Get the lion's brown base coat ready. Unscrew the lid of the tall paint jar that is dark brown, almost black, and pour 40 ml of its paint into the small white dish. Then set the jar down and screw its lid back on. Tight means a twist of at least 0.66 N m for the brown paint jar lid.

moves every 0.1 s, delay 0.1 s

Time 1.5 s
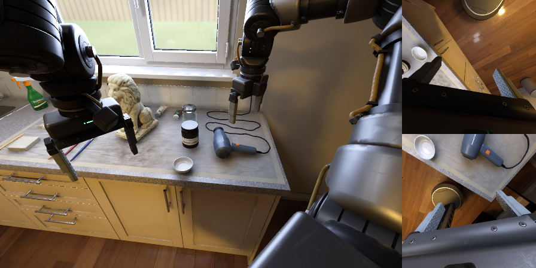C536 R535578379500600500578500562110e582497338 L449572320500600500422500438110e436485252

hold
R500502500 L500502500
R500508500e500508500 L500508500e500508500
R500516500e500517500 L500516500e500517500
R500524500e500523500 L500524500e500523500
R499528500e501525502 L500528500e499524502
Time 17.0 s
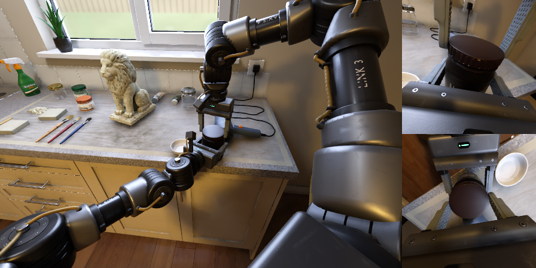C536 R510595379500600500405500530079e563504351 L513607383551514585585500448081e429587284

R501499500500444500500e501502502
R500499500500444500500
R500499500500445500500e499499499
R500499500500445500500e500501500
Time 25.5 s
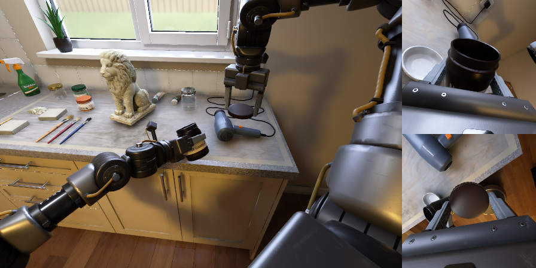C536 R530571374500600500588500452079e580493334 L494600378561526575573445460081e410586278

hold
hold
hold
hold
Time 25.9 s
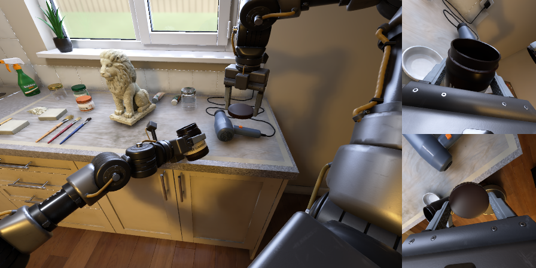C536 R530571374500600500588500452079e580493334 L494600378561526575573445460081e410586278

hold
hold
hold
hold
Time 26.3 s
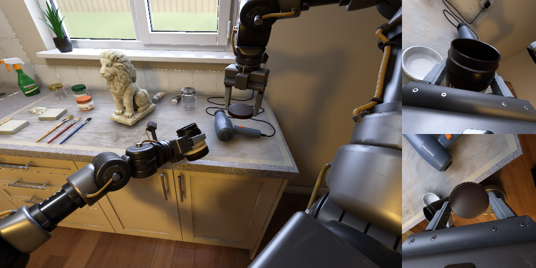C536 R530571374500600500588500452079e580493334 L494600378561526575573445460081e410586278

hold
hold
hold
hold
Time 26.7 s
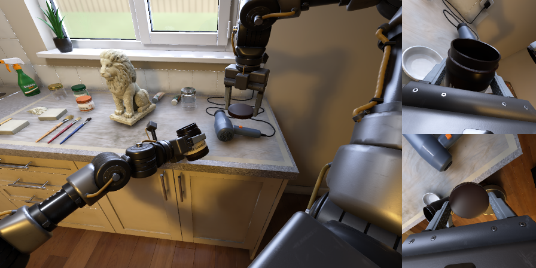C536 R530571374500600500588500452079e580493334 L494600378561526575573445460081e410586278

hold
hold
hold
hold
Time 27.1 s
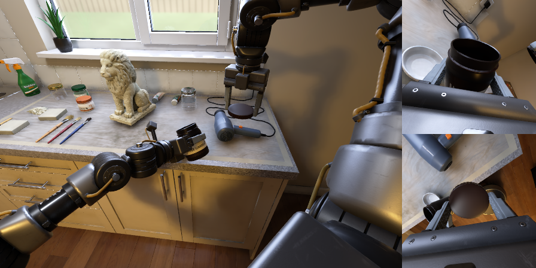C536 R530571374500600500588500452079e580493334 L494600378561526575573445460081e410586278

hold
hold
hold
hold
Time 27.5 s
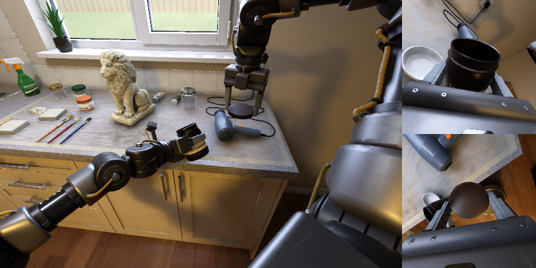C536 R530571374500600500588500452079e580493334 L494600378561526575573445460081e410586278

hold
hold
hold
hold
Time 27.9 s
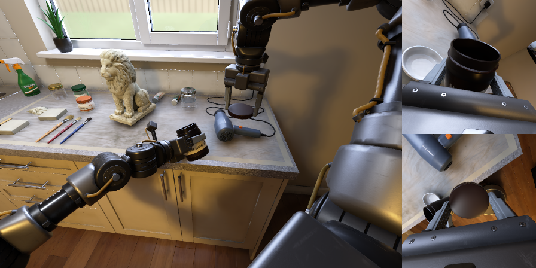C536 R530571374500600500588500452079e580493334 L494600378561526575573445460081e410586278

hold
hold
hold
hold
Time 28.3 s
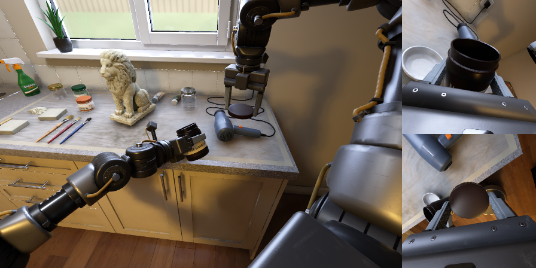C536 R530571374500600500588500452079e580493334 L494600378561526575573445460081e410586278

hold
hold
hold
hold
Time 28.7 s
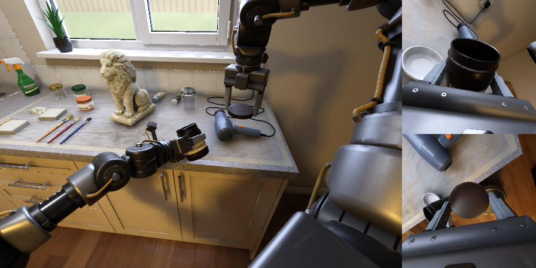C536 R530571374500600500588500452079e580493334 L494600378561526575573445460081e410586278

hold
hold
hold
hold
